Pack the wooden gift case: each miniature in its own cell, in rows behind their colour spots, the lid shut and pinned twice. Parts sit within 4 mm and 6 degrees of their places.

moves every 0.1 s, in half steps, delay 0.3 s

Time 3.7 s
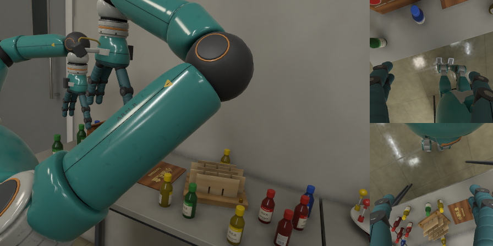C517 R466539394501600500429501571126t500425646i512574647m488574647e514507345 L422570462500600501571501430126t500575645i512426647m488426647e352528478

hold
R499494498e503504510 L500494500
R496480497e509506525 L499480498e505500509
R496464497502500499500e508498532 L499462498502500499500e508494511
R497450499e503488530 L497450499502500499500e508486511
R498448496e497480524 L497446499501500497500e508478507
R498454496501500497500e495472512 L499452498e503470501
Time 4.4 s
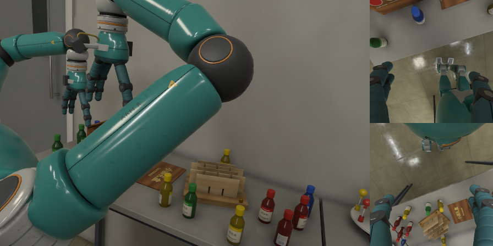C517 R465534394501600500429500571126t500425646i512574647m488574647e516507349 L422565462500600501571501430126t500575645i512426647m488426647e353527479

R498456496e493468504 L499454498e503466496
R499458498e493468499 L499458498e503468496
R498460501e491464491 L500460500502500499500e502466495
R500460500e487458484 L500460500e501466493
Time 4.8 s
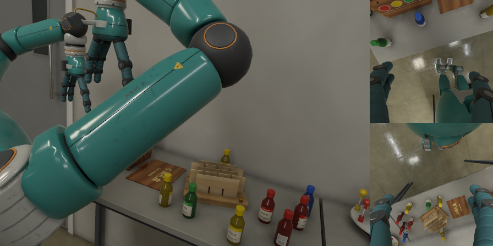C517 R465523393503600501429501571126t500425646i512574647m488574647e515501352 L421554462501600502571500430126t500575645i512426647m488426647e354521480

R503464501e486460478 L500464500500500500500e503470489
R505474504498500501500e484464475 L503474501496500502500e503478489
R507492510497500504500e490480481 L505494504e509498495
R509506509497500504500e499500494 L506508506497500504500e514516504
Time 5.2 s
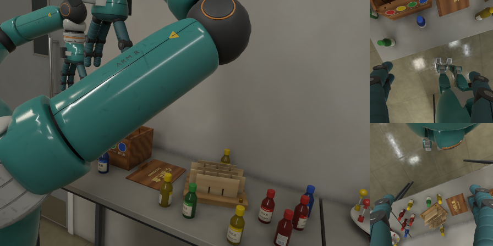C517 R465515393503600501429501571126t500425646i512574647m488574647e513495350 L421546462502600503571501430126t500575645i512426647m488426647e354516479

hold
L501498502
hold
hold
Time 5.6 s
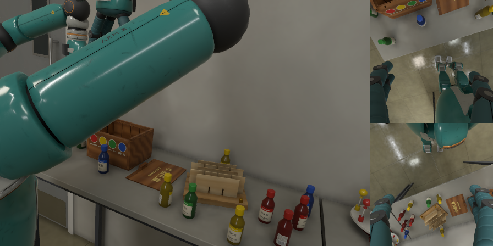C517 R466514394500600499429501571126t500425646i512574647m488574647e511491347 L422545462499600500571501430126t500575645i512426647m488426647e356516478

B502501502
R501498502 B509505508
B520511516
B531518525
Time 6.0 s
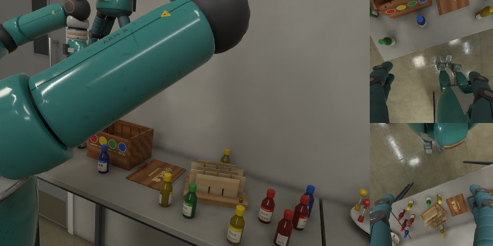C517 R466514394501600500429501571126t500425646i512574647m488574647e511491347 L422545462499600501571501430126t500575645i512426647m488426647e356515478

B540524533
B547528540
B552531545
B555533547
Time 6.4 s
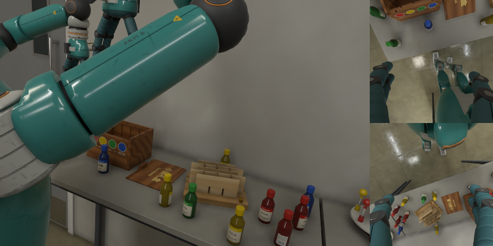C517 R466514411500600500424500566126t500425646i512574647m488574647e514491368 L418545477499600501576501435126t500575645i512426647m488426647e350515488

B556534547
B554532546
B550530543
B544526537
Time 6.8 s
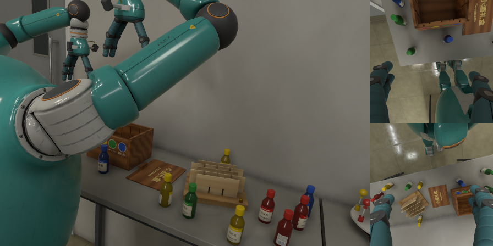C517 R464514447501600500416501555126t500425646i512574647m488574647e517491410 L407545504499600501584501446126t500575645i512426647m488426647e338515506

B536521530
B526515523
B516509514
hold
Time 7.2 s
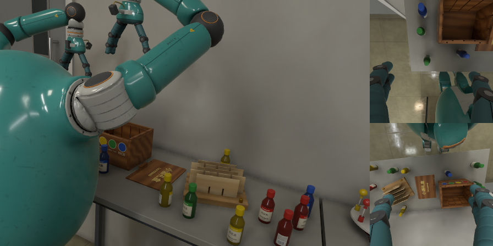C517 R457514476501600500411501545126t500425646i512574647m488574647e515491444 L394545526499600500590501456126t500575645i512426647m488426647e326515520

hold
hold
hold
hold
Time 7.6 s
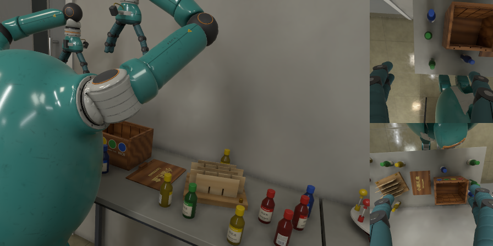C517 R456514482501600500409501542126t500425646i512574647m488574647e514491452 L391545531499600500591501458126t500575645i512426647m488426647e323515523

hold
hold
hold
L500500500 E498503
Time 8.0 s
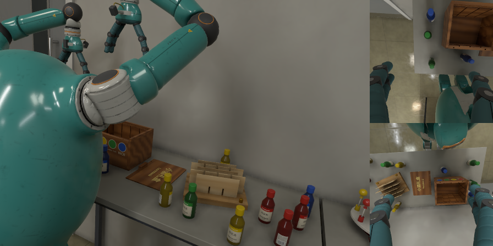C517 R456514481501600500409501543126t500425646i512574647m488574647e514491451 L391545530499600500591501458126t500575645i512426647m488426647e324515522

E488516
E476532
E472537
R500500500 E479528
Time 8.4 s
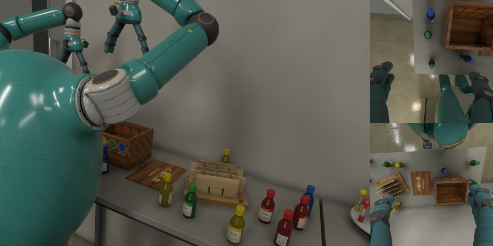C517 R456514481501600500409501543126t500425646i512574647m488574647e514491452 L391545530499600500591501458126t500575645i512426647m488426647e324515522

hold
hold
hold
hold
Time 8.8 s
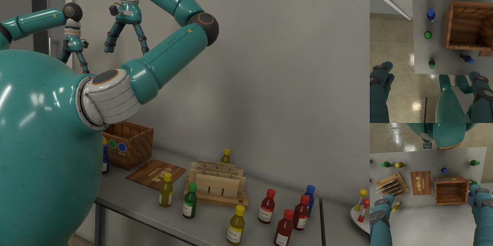C517 R456514481501600500409501543126t500425646i512574647m488574647e514491452 L391545530499600500591501458126t500575645i512426647m488426647e324515522

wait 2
R516514500500506500500t500506500i500494500m500494500e516500483 L502506501498488499500e497492497
R536530503501514502500t500512500i500488500m500488500e535500462 L507514502496474499500e494488493
R561548504499522504500e552502438 L511524503495460497500e495494495
R580560504499526504500t500510499i500490499m500490499e560504422 L516530504495446495500
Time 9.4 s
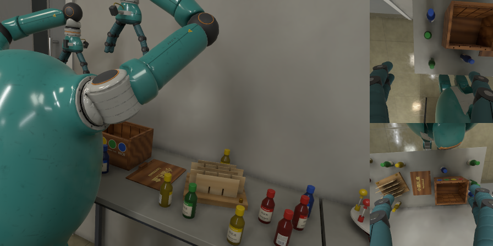C517 R456514481501600500410501543126t500425646i512574647m488574647e514491452 L391545530499600500591501459126t500575645i512426647m488426647e324515522

R588570505500530506500t500507500i500489500m500489500e562524430 L516540506490438494500
R589570507502532506500t500506500i500489500m500489500e558538439 L517538508490436494500
R591572507499534504500t500505500i500488500m500488500 L517538508490436494500
R590572505499534504500t500506500i500489500m500489500 L517538508493436496500
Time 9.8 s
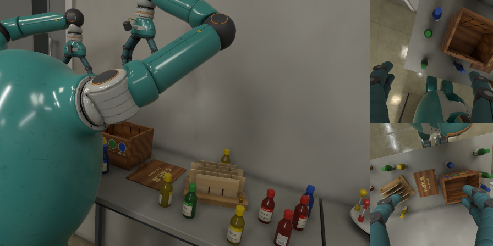C517 R470525481498600499418499558104t500439646i512560647m488560647e524491440 L394551531503600496600497491126t500575645i512426647m488426647e322514521

R590572505499532504500t500507500i500488500m500488500 L514536507493436496500
R590574505499532504500t500508500i500488500m500488500 L514536507490436494500
R590574505499532504500t500509500i500488500m500488500 L517538508490436494500
R588572505501532504500t500509500i500488500m500488500 L517540508490436494500
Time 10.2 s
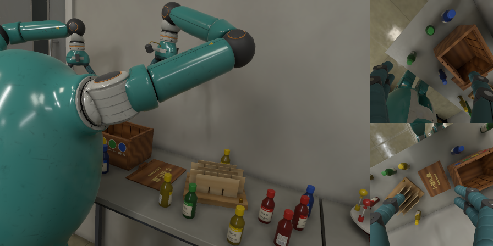C517 R491543483493600500437495578081t500446646i512545647m488545647e537503424 L398560533510599493590494543126t500575645i512426647m488426647e321518522

R591572507501532504500t500509500i500488500m500488500 L516538506492436494500
R590572505499532504500t500509500i500488500m500488500 L516536504492434494500
R590574503499532504500t500511500i500488500m500488500 L516538506490434494500
R588572505499532504500t500512500i500487500m500487500 L516538506490436494500
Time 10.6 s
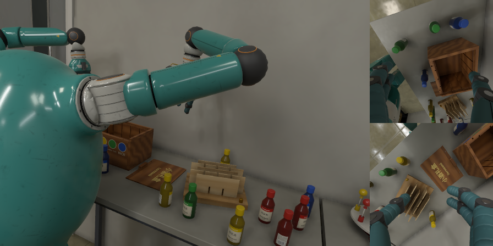C517 R508556484490599502455494589060t500455646i512533647m488533647e542509416 L401567534517598493564494576126t500575645i512426647m488426647e320520521

R588572505499532504500t500512500i500489500m500489500 L516538506491442496500
R588572505501532504500t500513500i500494500m500494500 L514536505493452496500
R588574503501532504500t500513500i500496500m500496500 L509536502495468497500
R588574503499532504500t500513500 L502532501498482499500
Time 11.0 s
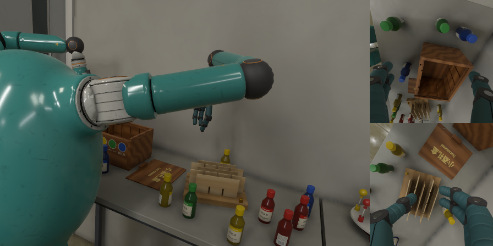C517 R529574485486599504481493598031t500469646i512517647m488517647e545517409 L405576536524597498517498599126t500575645i512426647m488426647e318523521

R576578505499528504500t500507498i500493498m500493498 L500518500
R559582503501522502500t500504500i500499500m500499500e503522512 L500506500
R533570501500512500500t500502500e502518508
R513546501
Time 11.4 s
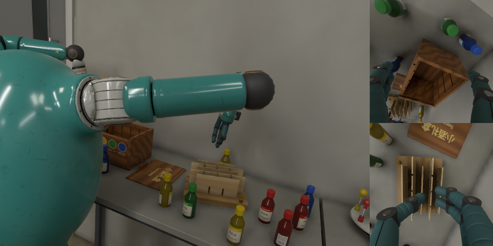C517 R547590486483598507504493600012t500484646i512513647m488513647e547524409 L406583536526597500501500600126t500575645i512426647m488426647e318525522

R500526500
hold
hold
hold
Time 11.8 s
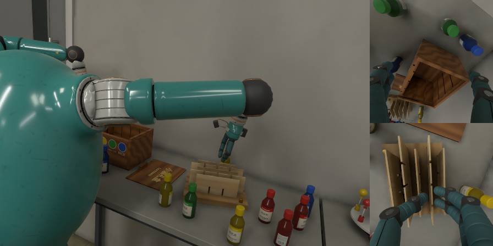C517 R551601487483598508509494599010t500485646i512513647m488513647e547527411 L406583536526597500501500600126t500575645i512426647m488426647e318526522

R500500500500502500500
hold
hold
hold
hold
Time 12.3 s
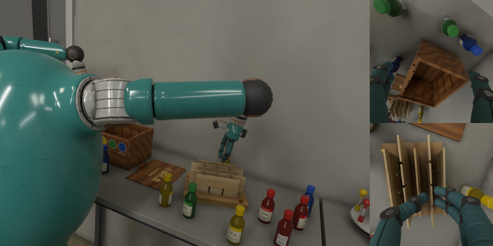C517 R551601486483598508510493599010t500486646i512513647m488513647e547527411 L406583536526597500501500600126t500575645i512426647m488426647e318525522

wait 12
R492508502
R485518504502498499500
R486524504
R496526501
R500528500
R500528500
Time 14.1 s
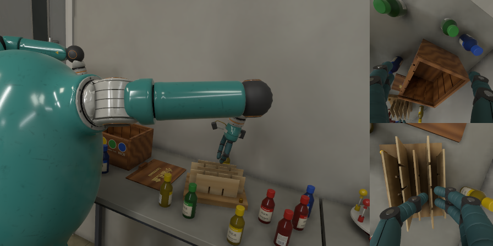C517 R550603487483598509509493599010t500486646i512513647m488513647e547528411 L406583536526597500501500600126t500575645i512426647m488426647e318525522

R500526500
R501522502
R500514500
hold
